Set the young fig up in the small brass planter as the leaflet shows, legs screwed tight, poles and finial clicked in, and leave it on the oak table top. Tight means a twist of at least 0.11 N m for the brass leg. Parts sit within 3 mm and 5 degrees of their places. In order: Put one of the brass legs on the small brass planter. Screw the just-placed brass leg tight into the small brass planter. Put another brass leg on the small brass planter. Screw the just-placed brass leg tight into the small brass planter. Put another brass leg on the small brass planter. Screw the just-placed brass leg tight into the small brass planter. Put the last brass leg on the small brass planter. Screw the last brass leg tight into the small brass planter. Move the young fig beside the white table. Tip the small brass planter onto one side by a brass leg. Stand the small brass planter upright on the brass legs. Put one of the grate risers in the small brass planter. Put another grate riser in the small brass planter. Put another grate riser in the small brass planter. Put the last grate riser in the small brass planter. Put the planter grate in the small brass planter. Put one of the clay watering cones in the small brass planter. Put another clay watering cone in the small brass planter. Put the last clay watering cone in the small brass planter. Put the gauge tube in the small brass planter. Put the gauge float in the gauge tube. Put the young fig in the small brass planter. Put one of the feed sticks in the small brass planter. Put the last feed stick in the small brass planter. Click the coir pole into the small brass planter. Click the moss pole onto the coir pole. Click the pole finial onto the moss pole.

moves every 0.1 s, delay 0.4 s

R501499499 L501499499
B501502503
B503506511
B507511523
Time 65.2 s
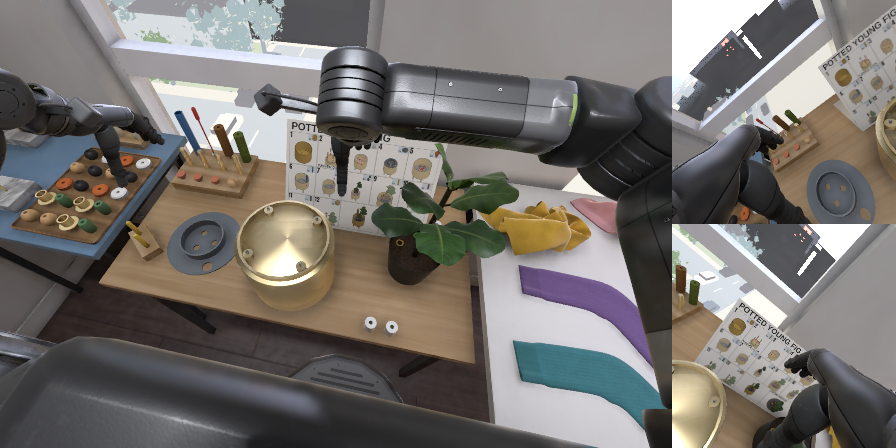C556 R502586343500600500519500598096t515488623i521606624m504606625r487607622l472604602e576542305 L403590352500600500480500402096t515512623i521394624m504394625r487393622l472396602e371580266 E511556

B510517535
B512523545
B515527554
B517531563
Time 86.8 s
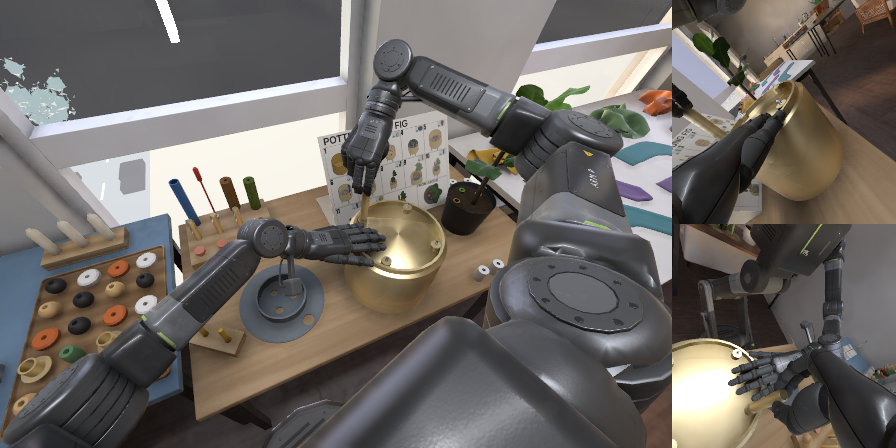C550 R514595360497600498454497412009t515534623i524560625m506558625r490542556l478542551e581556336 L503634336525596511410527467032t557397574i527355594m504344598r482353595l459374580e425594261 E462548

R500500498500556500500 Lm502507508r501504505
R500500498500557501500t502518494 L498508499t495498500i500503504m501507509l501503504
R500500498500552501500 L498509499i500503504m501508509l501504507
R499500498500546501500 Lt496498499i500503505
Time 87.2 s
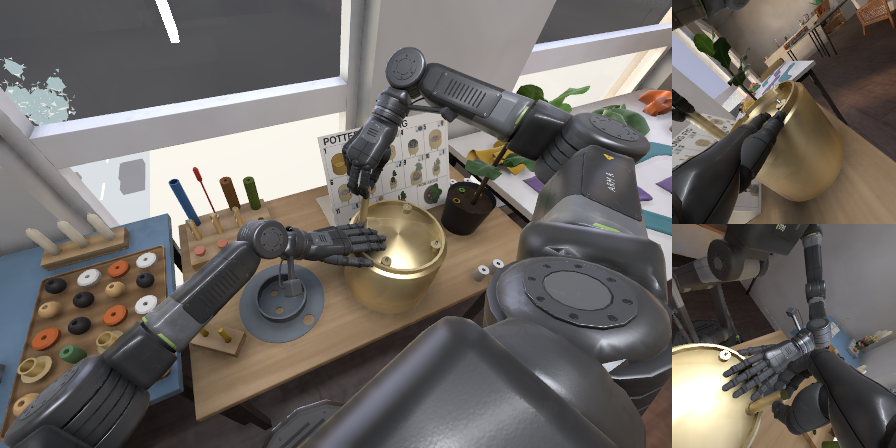C550 R514595360497600500422498438009t515534623i524559625m506557624r490543556l478542551e592552328 L503634336526596511410528467033t557397575i527355594m504344599r482353595l459372578e425594261 E462548

R499501499500543500500e512491483 Lt497499499i499504505m502507508r501504505l501502504
R498501498500541500500t504517494 Lm502507508r501505505l501502503
R498501498500541500500 L498509499t495498500i499505506m502508508l501501502
R498501498500540500500 Li500505506m502508508l501502503
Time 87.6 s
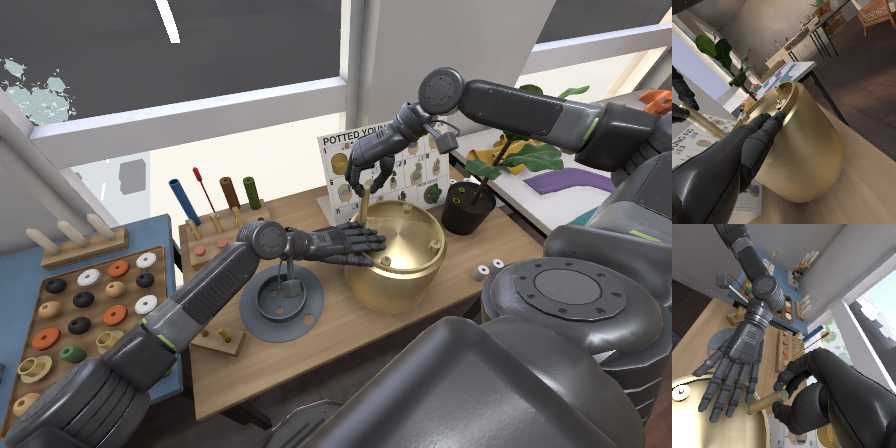C550 R514595360498600502400497509008t514534623i524559625m506557624r490543556l478542551e604544315 L503635337527596511410529467032t556397575i527355595m504344599r482354596l459375581e425595261 E462548

R498501498500542500500 Li500504505m502510510r501505506
R498501499500544500500 Li500504504l500501501
R497501499500549500500 Lt496498499
R497501499500553500500 Lt494498499i500504504m502510510
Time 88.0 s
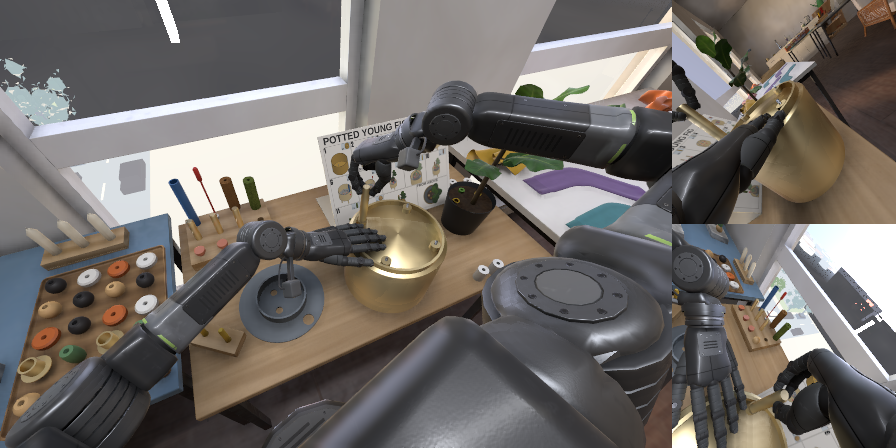C550 R514595360499600503423497563008t514535623i524559625m506558624r490543556l478542551e605543313 L503634337527596512410529467032t557397575i527355595m504344599r482354596l460375583e425595261 E462548

R497500500501548500500 L498510499t496498499i500506506l500503503
R497500500501538499500e464520531 Lt494498499r501506506
R497500500500522499500 Li499506507m502509510l500503503
R498500500500509499500 Li499506507
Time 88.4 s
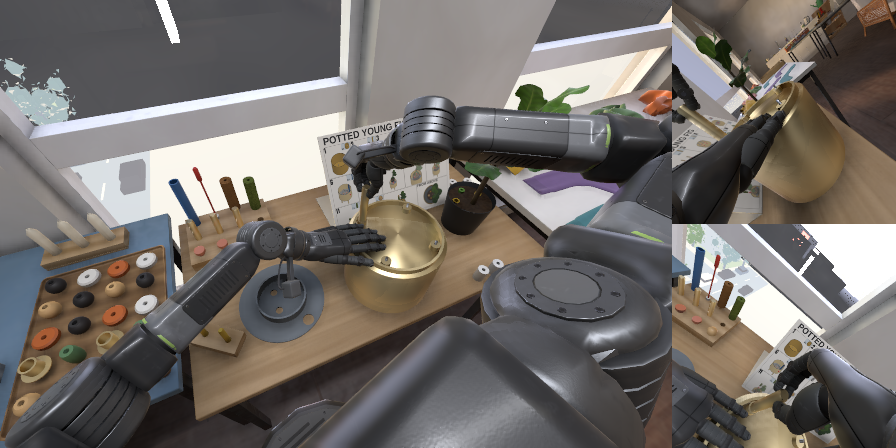C550 R514595360500600503477497597008t514535623i524559625m506558624r490543556l478542551e596550325 L503634337527596512410529467032t557397575i527355595m504345599r482354597l460376584e425595261 E462548

Ll500502502
R498500500 Lt493497499m502511511r501506506l500502502
Lt496498499
R499499500 Li500507507m502511512r501506507
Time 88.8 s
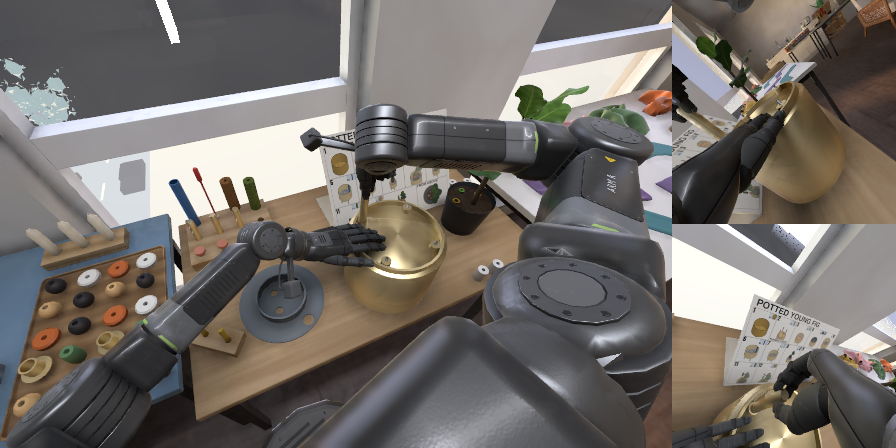C550 R514596360502600503522497597008t514535623i524559625m505558625r490543556l478542551e586556333 L503635337527595512410530467032t557397574i527356596m504345599r482355597l460378586e425595261 E462548

Rt505516495 Lm502512512r501506507
hold
Li500506507m502512512r501505506
Li500506507m502512512
Lr501505505l499500501
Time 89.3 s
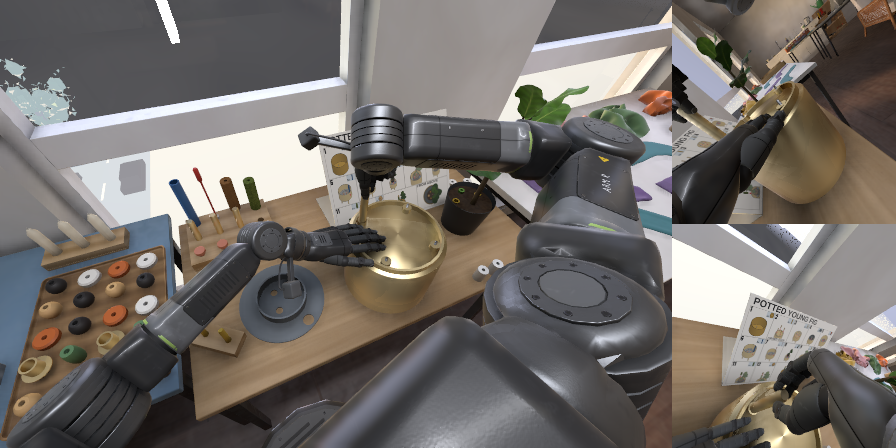C550 R514596360502600503523497597008t514535623i524559625m506558624r490543556l478542551e586556333 L503634337528595512410530467031t557397574i527356596m504345600r482355598l461379587e425595261 E462548

Lm502512513r501506506
Ll499499499
Rt503513496i498491497m500494498 Lr501505505l500499499
R498500500500503500500t501505499i499496499m500498499 Li500506506m502511511r501504504
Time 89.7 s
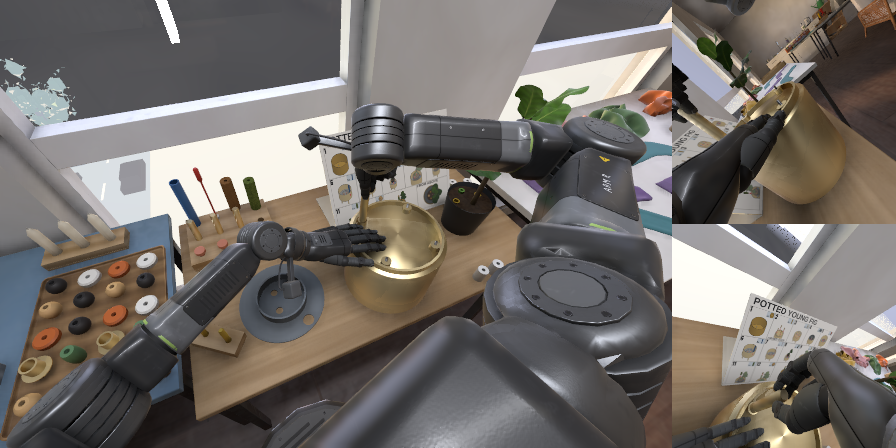C550 R514596360502600503523497597009t515535624i524559625m506558624r490543556l478542551e586556333 L503634337528595512411530467031t557397574i527356597m504346601r482355598l461379587e425595261 E462548

R498501500499504500500t500499500i500501500m500501500
R498501501497494500500t500499500i500501500 Ll500502502
R498502501495479501500t501498500i500502500m500501500 Ll500503503
R499502501491463501500t501498500i500502500m500502500 Lr501504504l500502502
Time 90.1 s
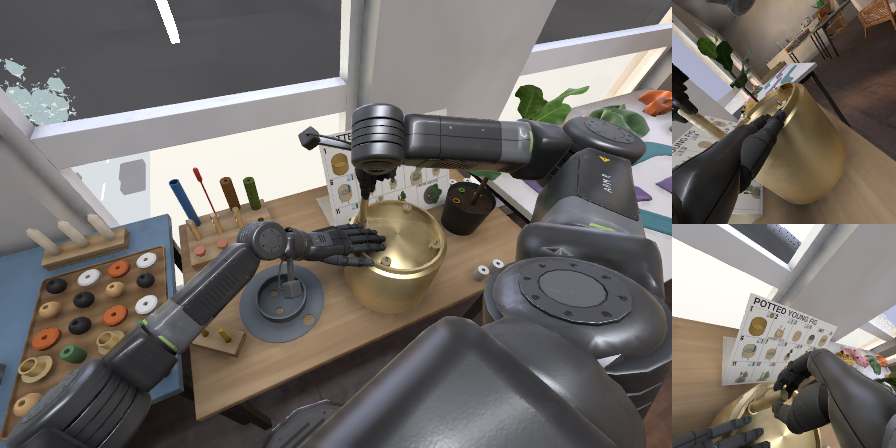C550 R514596360502600503523497597009t515535624i524559625m506558625r490543556l478542551e586556333 L503634337528595513411530467031t557397574i527357597m504346602r482356598l460377585e425595261 E462548

R500501501488452500500t501495500i500505500m500506500r500500501l500500501 Ll499500500
R499500501488447498500t500495500i500505500m501508500r500499502l500498504
R498500502489448496500t500496500m501507500r500498506l500499503 Lt496498500i499506506
R498500502490447494500i500502500m501503500r500499504l501498505 Lr501503504l500500499
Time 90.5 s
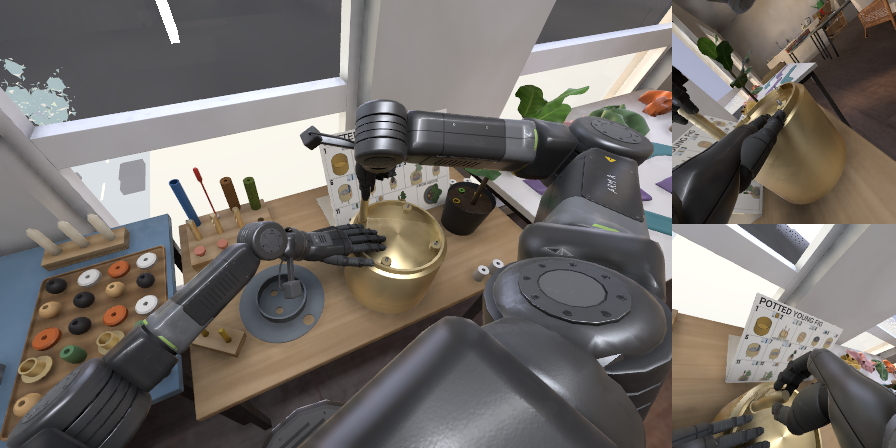C550 R514596360501600498506502600014t515532624i524562625m505561625r490543556l478542551e592552328 L503634337528595512411530467031t557397574i527357597m504346601r482356598l460378586e425595261 E462548

R497500502491446492500m500499500l500500503 Lt493497500m501512511
R497500501494444490500m500499500r500500502l500500503 Ll501500500
R497500499496443488500l500500502 Lt494498500i500506506m501514512r501503503
R498499498498442489500r500500502e473510521 Lt492497500r501504504l500500501
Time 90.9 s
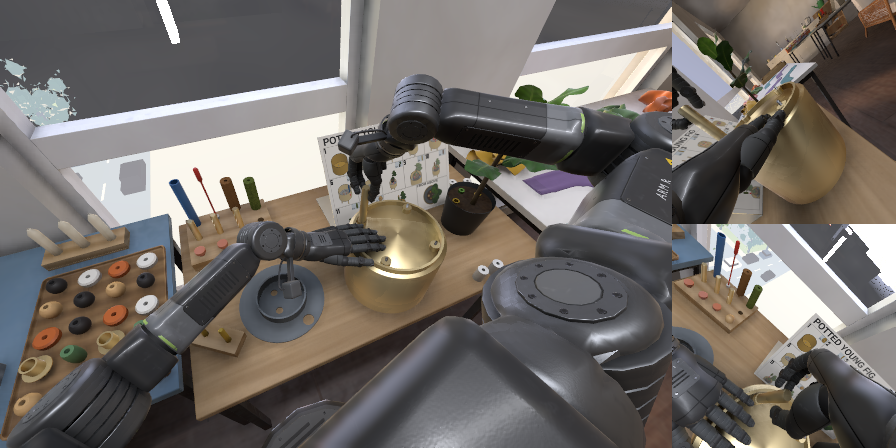C550 R514597360511598486445518582025t515527624i524567625m506568625r490542559l478540554e597549323 L503634337528595512411530467031t557397574i527357597m504346601r482356598l460377585e425595261 E462548

R498499498500442491500r500500502l501500501 Lm502514513r501503503
R500499498501442495500r500500502l501500501 Lt493498500m502512512
R501500498501442498500 Lt491497500r501503503l500501500
R501500498500442499500r500499501 Lt492497500l500501501
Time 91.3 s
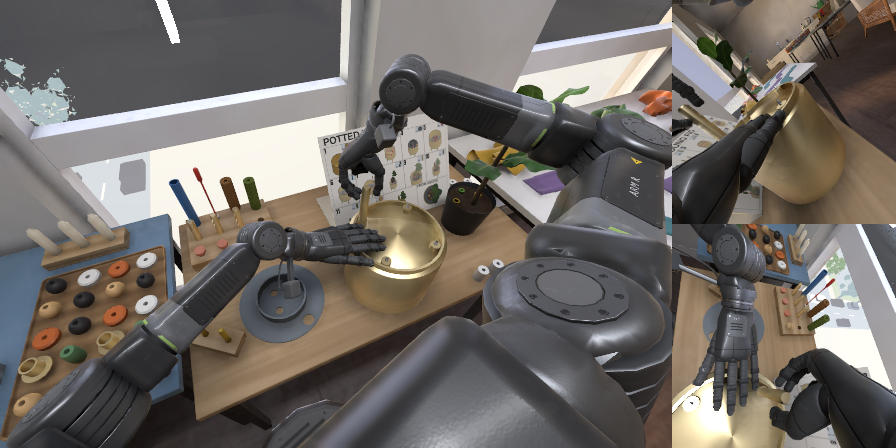C550 R514597360536593498407536507026t515527624i524567625m506568625r490541563l478540558e587554332 L503634337528595512411530467030t557396574i527357597m504346601r482355598l460377584e425595261 E462548

R501500498500442499500r500499501e492501505 Li500506507m502513513
R502500499500442500500 Ll500501501
R502499500500443500500 Lt493498500m501515514
R501500500500449500500 Lm501515514
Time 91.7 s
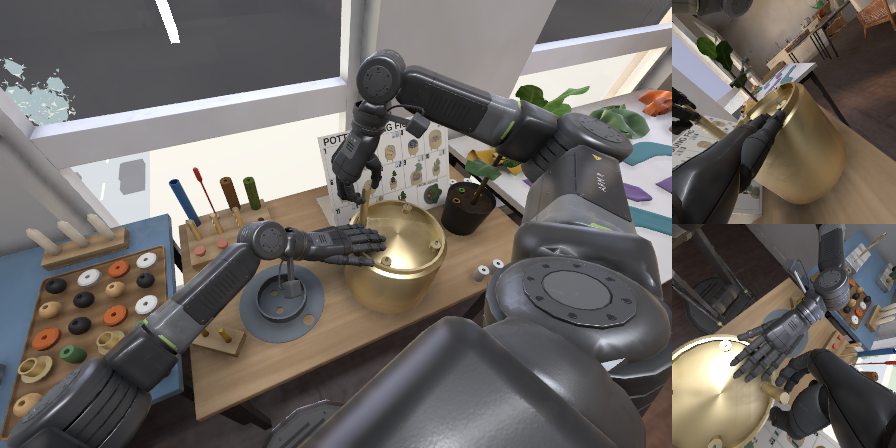C550 R514597360531591529434542438026t515527624i524567625m506568625r490541565l479540559e581556336 L503634337528595512410530467030t557396574i527357596m504346600r482355597l460377584e426595261 E462548

R501499500500460500500 Lm501515515
R500499500500474500500 Lt491497500m502515515r501503504
R500499500500488499500
R499500501
